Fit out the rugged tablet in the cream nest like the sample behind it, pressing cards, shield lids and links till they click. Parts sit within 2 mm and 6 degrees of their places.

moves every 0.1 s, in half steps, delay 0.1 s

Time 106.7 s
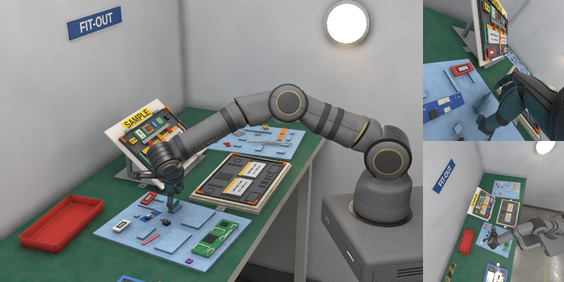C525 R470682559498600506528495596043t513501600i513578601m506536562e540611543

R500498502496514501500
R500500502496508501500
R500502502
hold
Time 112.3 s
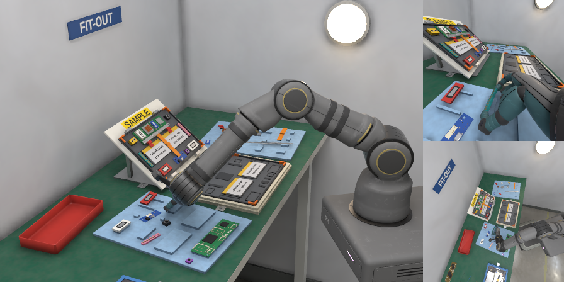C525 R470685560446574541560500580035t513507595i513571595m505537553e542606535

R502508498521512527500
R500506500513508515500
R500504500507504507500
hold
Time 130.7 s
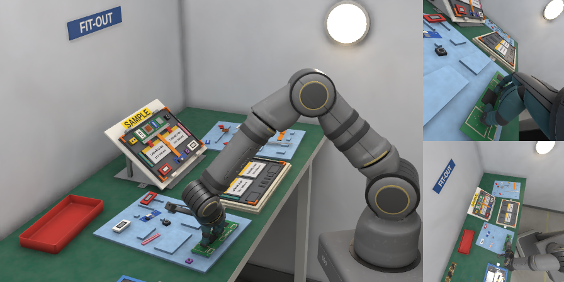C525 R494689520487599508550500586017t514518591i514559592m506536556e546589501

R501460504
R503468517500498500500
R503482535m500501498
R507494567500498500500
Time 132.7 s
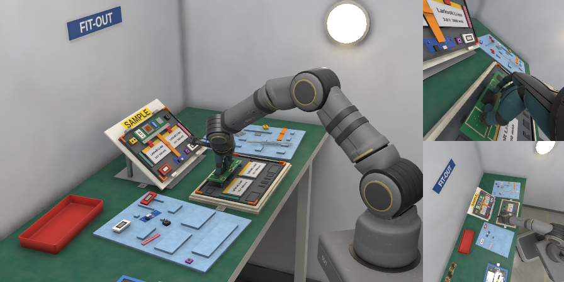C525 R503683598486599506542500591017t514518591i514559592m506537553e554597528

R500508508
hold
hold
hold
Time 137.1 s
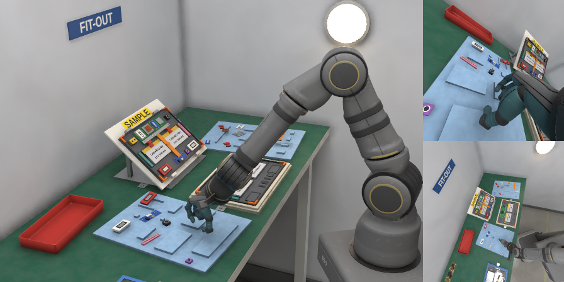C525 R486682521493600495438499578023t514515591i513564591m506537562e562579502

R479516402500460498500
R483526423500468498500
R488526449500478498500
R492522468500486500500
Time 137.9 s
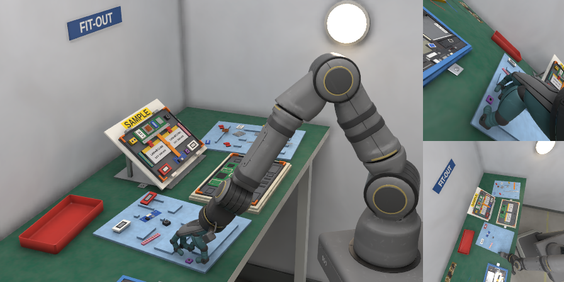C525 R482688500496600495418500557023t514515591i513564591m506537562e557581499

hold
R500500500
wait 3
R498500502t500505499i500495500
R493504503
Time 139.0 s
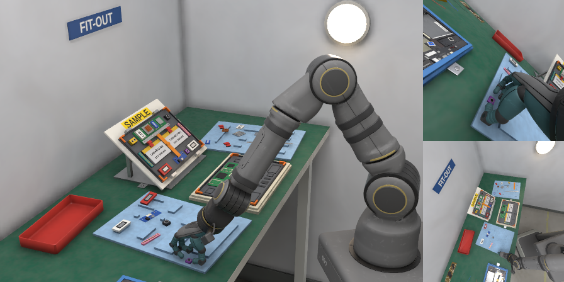C525 R481690501496600494418500557014t514521591i514558591m506537562e555582500

R500504500t500502500i500498500
Rt500503500
Rt500500499i500498499
Rt500500499i500500501
Ri500499500
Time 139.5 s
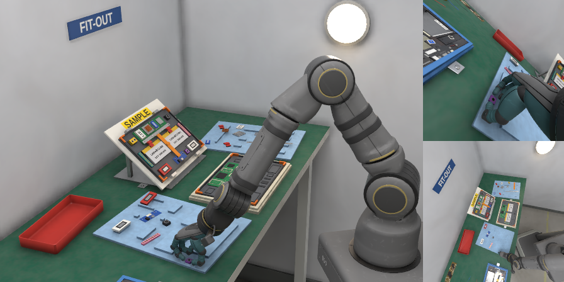C525 R481691501496600494418500557010t514523590i515554591m506537562e555583500

hold
Rt501504501i501495500
hold
Ri501495500
Rt500503500i500495500
Rt500498500i500499500
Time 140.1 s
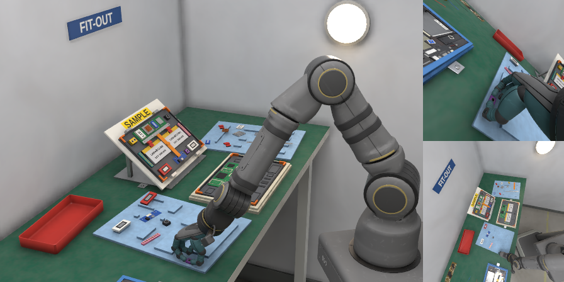C525 R481691501496600494418500557005t515526591i516550592m506537562e555583500

Rt500500499i500498499
Rt500503497i501496497m500500497
Rt501505497
Rt501504499i501497499
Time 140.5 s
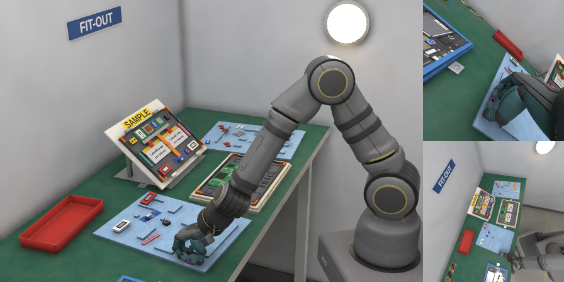C525 R481691501496600494418500557004t515526590i515548591m506537560e555583500

R498492500t501504499i501496499m500500497
R500482502t500505499i500495498
R503470513m500500497
R510462533t500506498i501494497m500500497
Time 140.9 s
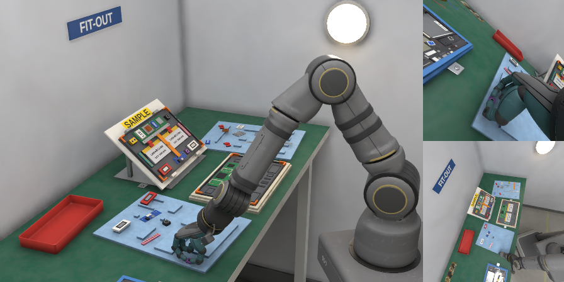C525 R481689501496600494418500557004t515526590i516548592m506537557e555582500

R519460565500498498500
R529464596500496498500
R541476621502494500500m500501498
R548488634500494500500
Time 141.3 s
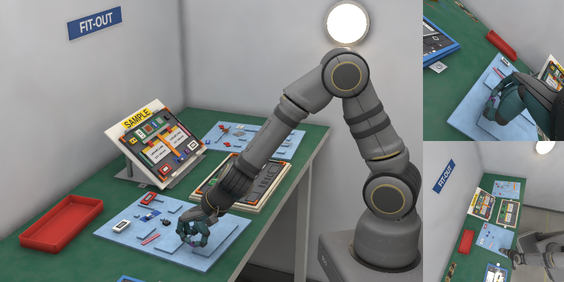C525 R484683511497600494417501556004t515526591i516548592m506537555e563579500

R555496640500494500500
R559500641500494500500e525500540
R564500638500494500500e525504548
R566500636500494500500e521508549
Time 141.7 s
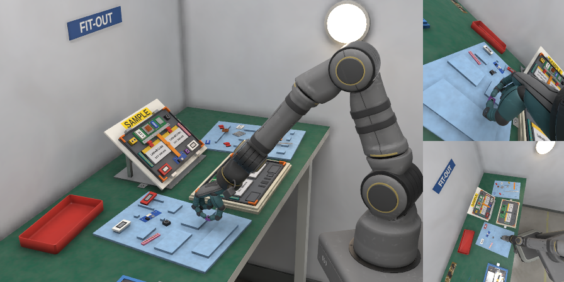C525 R494681535497600494415500552004t515526591i516548592m506538553e568577505

R570500635500494500500
R573500633502494500500
R577500630502494500500
R580500627502494500500
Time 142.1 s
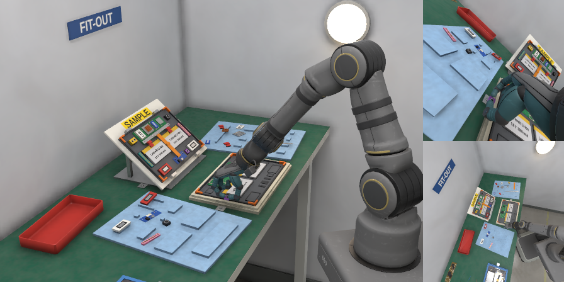C525 R506681559497600494413500549004t515526591i516548592m506538553e572579513

R585500624500494500500
R586500620500494498500
R585500611
R580500598502496500500
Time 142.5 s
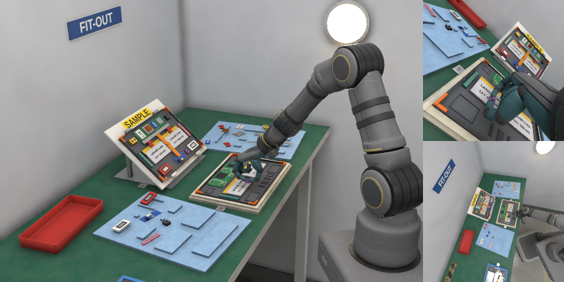C525 R521681582497600494411500545004t515526591i516548592m506538553e574583523

R567508579502496500500
R553518560
R535524540500498500500
R521522525
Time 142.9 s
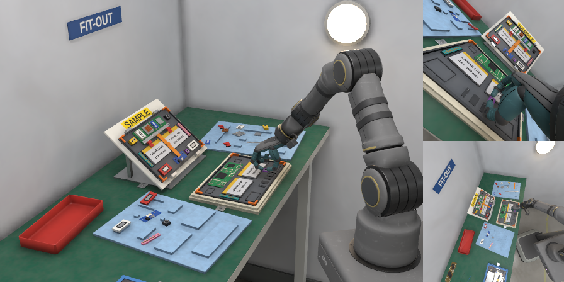C525 R534683597497600494410500543004t515526591i516548592m506538553e576588531

R511514515
R505508507
R504504503
hold
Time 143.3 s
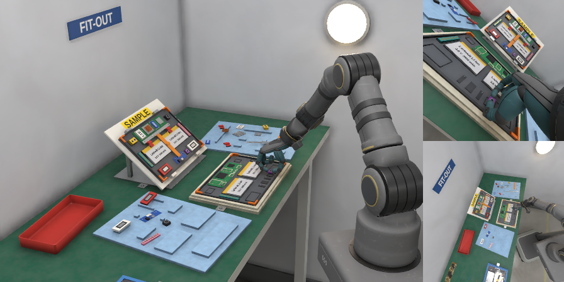C525 R538686601497600494410500543004t515526591i516548592m506538553e577591535

R500502500
R498500500
hold
hold
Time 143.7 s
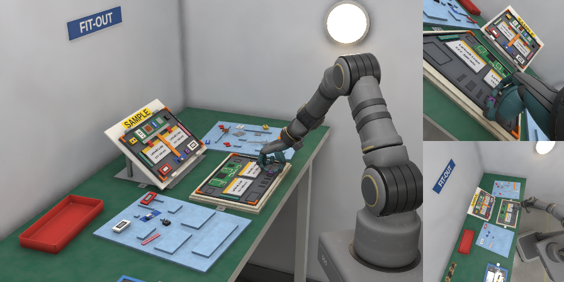C525 R538686601497600494410500543004t515526591i516548592m506538553e577591535

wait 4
R496500499496500501500
R496502501487502505500
R495502503482504507500
R497502504484506507500
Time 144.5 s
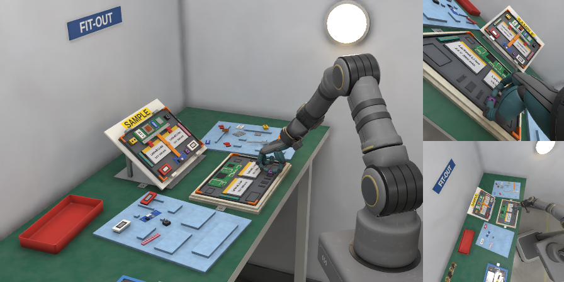C525 R537686601496600491410500543004t515526591i516548592m506538553e577592536

R498504502491504504500
R498508500
R498510498
R498512498
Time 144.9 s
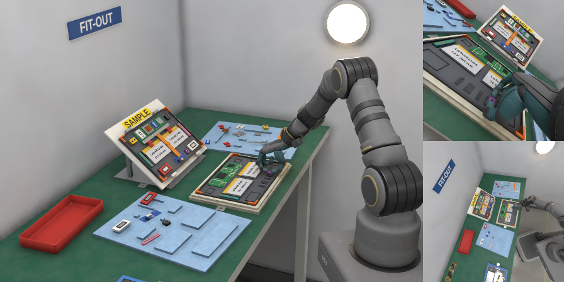C525 R537687601492598484411500545004t515526591i516548592m506538553e577594538

R498510500
hold
hold
hold
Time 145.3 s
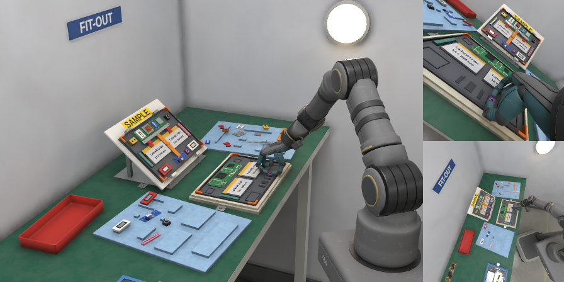C525 R537688601492598484411500545005t515525591i516548591m506538553e577595538

R498502500t501504499i500497499
R498500500t500501500i500499500
R498498500t500499500i500501500
R498496500t500498500i500502500
R498488498t500497500i500503500
R496480497t500499500i500505500m500499503
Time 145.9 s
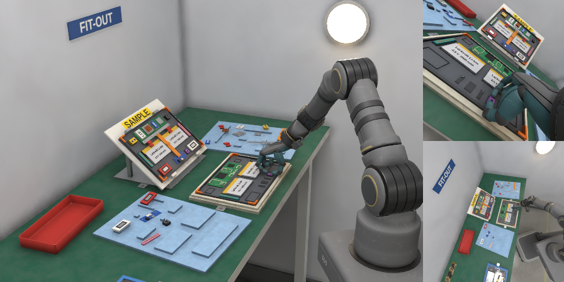C525 R537688601492598484411500545007t515524591i516549592m506538553e577595538

R486470491t500502500i499504500m500500505
R469466481500502500500m500500505
R442472464502506498500m499500505
R417486446502508498500m499499504
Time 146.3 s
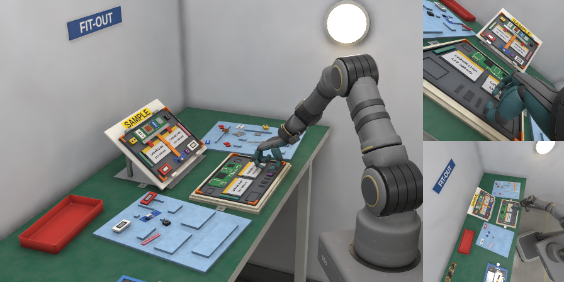C525 R534683599492598484411500546008t515525591i515553592m506538558e577592536

R395496434504510499500m500499504
R385498425504510499500m500500502
R379498422505510497500
R379500422503510496500m500500501
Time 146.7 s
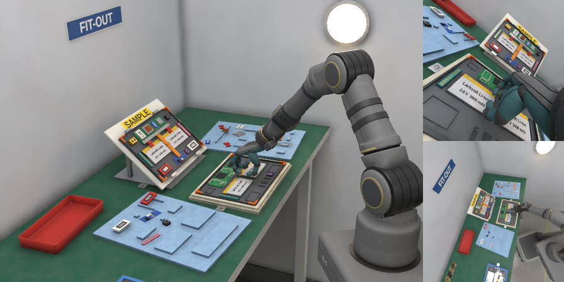C525 R516682588492599487414500551007t515525591i515553592m505537562e571588529

R379500422503510496500
R379500422504510499500
R377498422504510499500
R379498422504512499500
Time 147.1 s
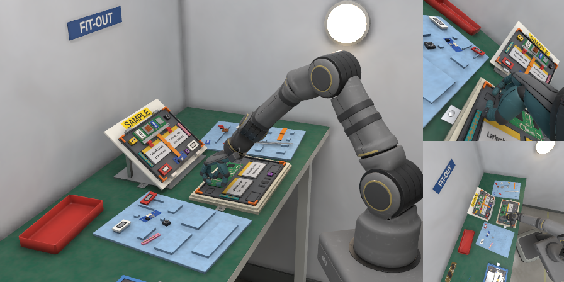C525 R491682572493599490418500557007t515525591i515553592m505536562e559587519

R377498422505512497500
R379498424505512497500
R386502428503510496500
R397508434502508498500
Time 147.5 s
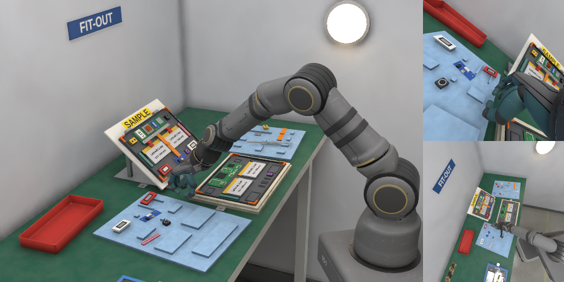C525 R473682561495600492422501562007t515525591i515553592m505536563e548590509

R417516444502506498500
R435524456502506500500
R457526471502504500500
R473522482
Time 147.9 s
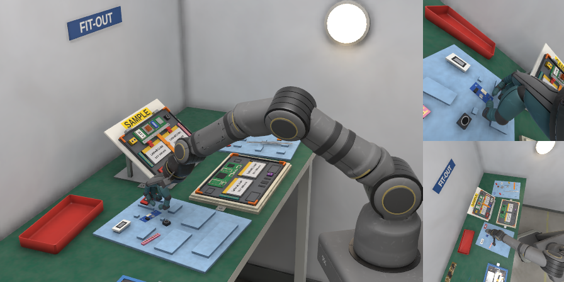C525 R457686551496600494425501566007t515525591i515553592m505536563e535601496

R486514491
R493510496
hold
R498502500
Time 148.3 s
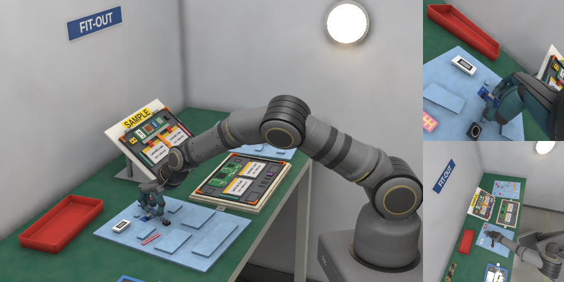C525 R455688550496600494425500566007t515525591i515553592m505536563e533603496

R500500500500502500500
hold
hold
hold
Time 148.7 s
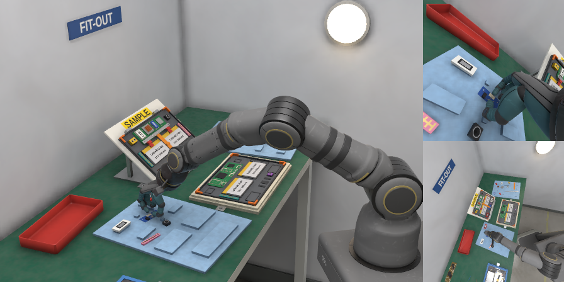C525 R455688550495600494425500567007t515525591i515553592m505536563e533603495

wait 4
R500502500t500502500i500498500
R500506500500500498500t500502499i500497499m500500499
R502510500t500501500i500498500m500501500
R500512500m500501500
R500510500500500498500i500499500m500500501
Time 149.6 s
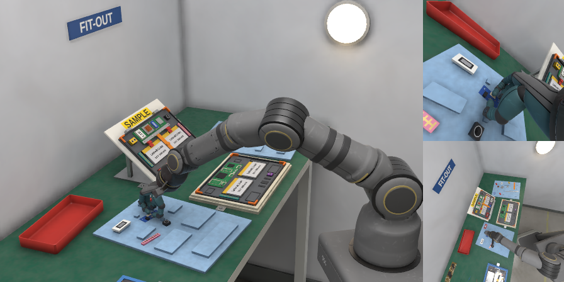C525 R456689550496600495425501567005t515527590i515551591m505537562e533604495

R500506502
Rt500503498i501496498m500500499
Rt500500499i500499500m500500499
Rt500503499i500498500
Rt500504499i500497499m500500497
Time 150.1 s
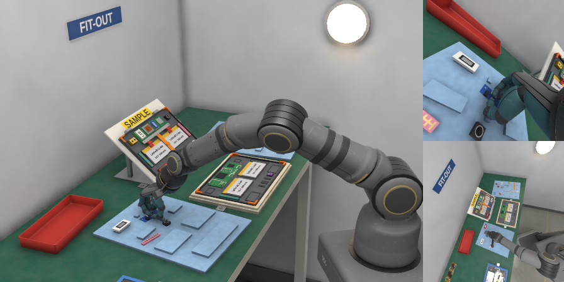C525 R456690550497600495425501567003t515528590i515549591m505537562e532605495

hold
Rt500504499i500497499
Rt500504499i500497499m500500497
hold
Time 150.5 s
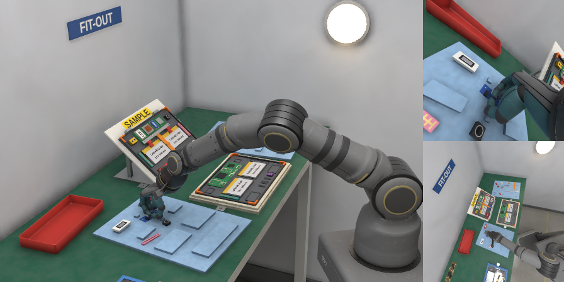C525 R456690550497600495425501567000t515530590i516547591m505537559e532605495

R500496500i501496499m500500497
R500488500m500500497
R505476503500498500500t501505498
R519466508i501496498m500500498
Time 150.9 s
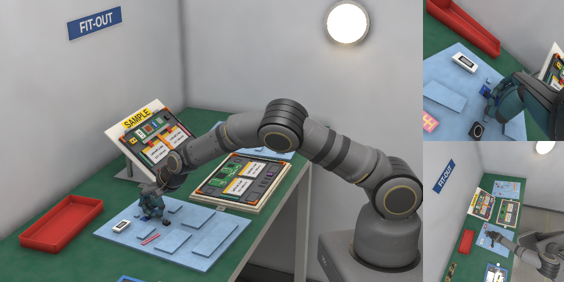C525 R456689550497600495425501566000t515530590i516547591m505537555e533604495

R544462523500496500500m500501498
R576464538500492500500
R603470554500488500500
R620482561500486502500
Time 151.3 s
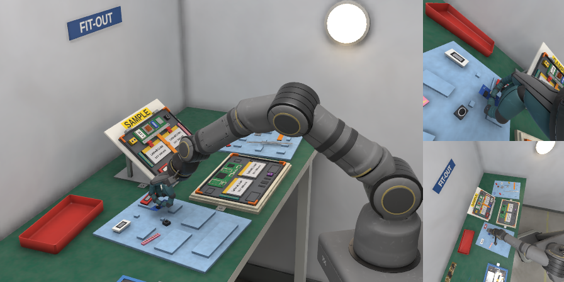C525 R465683554497600495423501564000t515531590i516547591m505538553e538597498

R630492565500486500500e594446578
R633496568500486500500e597458575
R635498568500486500500e595470566
R635500568500486500500
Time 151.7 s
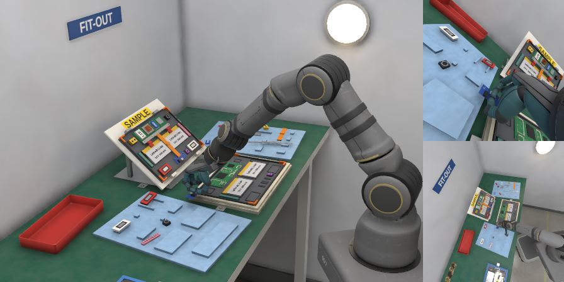C525 R488682566497600494418501557000t515531590i516547591m505538553e554587512

R635500568500484500500
R635500568500484500500
R631500568500486500500
R622500562500488500500
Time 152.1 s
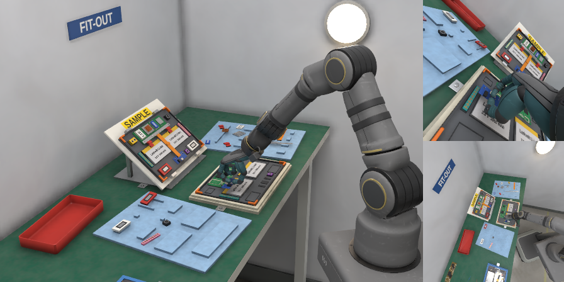C525 R515681579497600494413500548000t515531590i516547591m505538553e572583522

R606504552500488500500
R583508542
R559512530500494500500
R539514520500496498500
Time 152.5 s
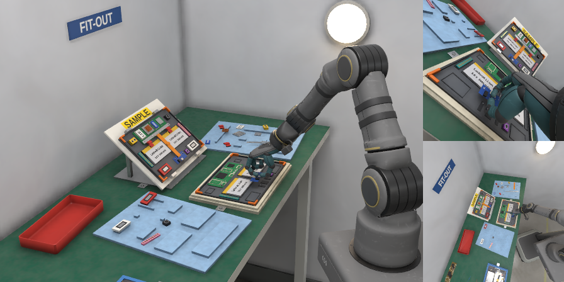C525 R530682587496600494410499544000t515531590i516547591m505538553e577584525

R522516511
R513512507
R505506503
hold
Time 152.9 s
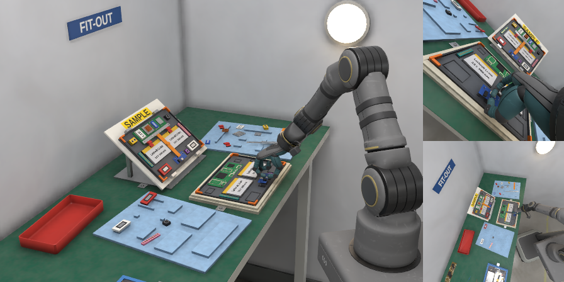C525 R535685589497600494409500542000t515531590i516547591m505538553e579586528

R500502500
hold
hold
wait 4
R496498497
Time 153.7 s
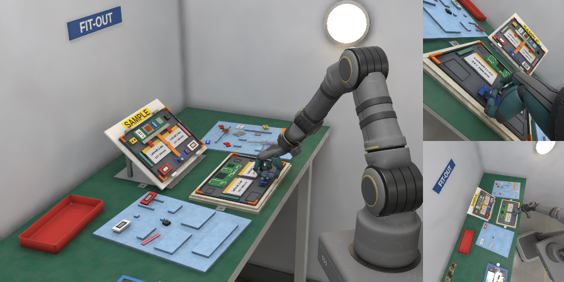C525 R535685589497600494409500542000t515531590i516547591m505538553e579586528

hold
hold
R498500500
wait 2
R500500500500504502500
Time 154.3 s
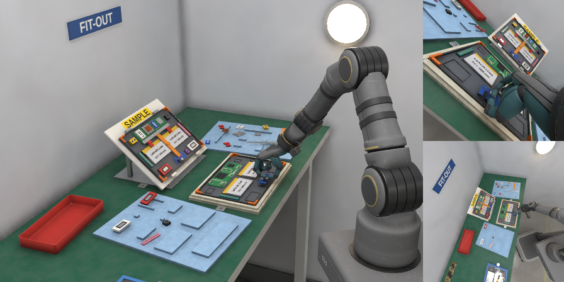C525 R535685589497600494409500542000t515531590i516547591m505538553e579586528

R500502500501512504500
R500502500501512504500
R500502500502510502500
R498504500
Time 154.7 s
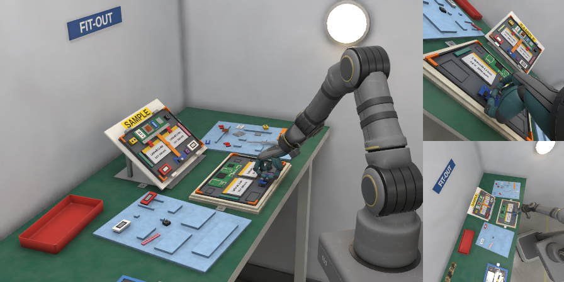C525 R535685589495600495412498547000t515531590i516547591m505538553e580585528

R498508500
R498512500
R498512500
R498514500
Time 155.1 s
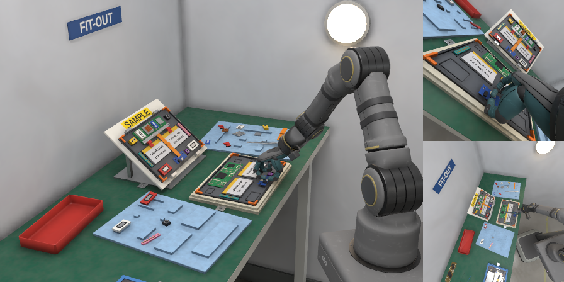C525 R535687589495600495413498549000t515531590i516547591m505538553e580586529

R498510500
R500506500
R498500500
hold
hold
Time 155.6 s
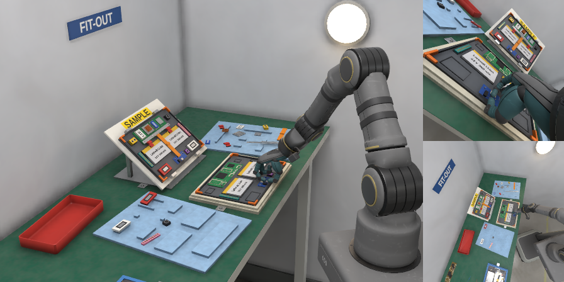C525 R535688589495600495413498549000t515531590i516547591m505538553e580586530

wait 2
Rt502505498i500495497
Rt501503499i500497499
R500498500t500501500i500499500
Rt500499500i501501500
R500496500
Ri500502500
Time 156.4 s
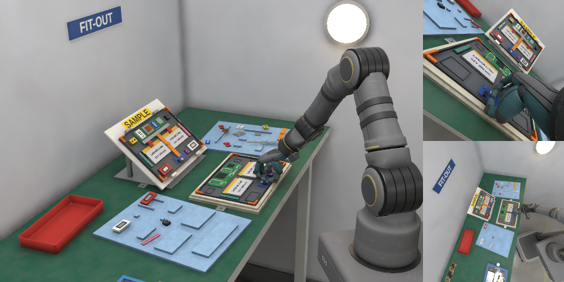C525 R535688589495600495413498549000t515530590i516547592m505538553e580586529

R498496500i499502500m500499504
R498494500m500498506
R498488500i499501500m500498506
R495480497t499499500m500500505
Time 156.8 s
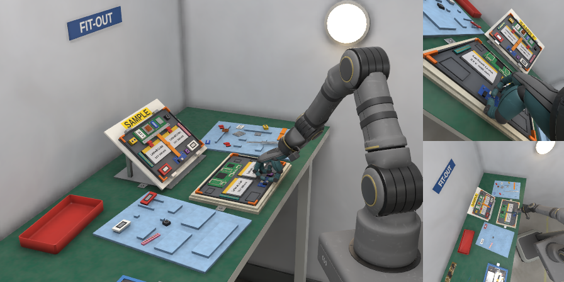C525 R535687589495600495413498549001t515530590i516549591m505537556e580586529

R482472490m500501504
R460470477
R430480461
R405492448
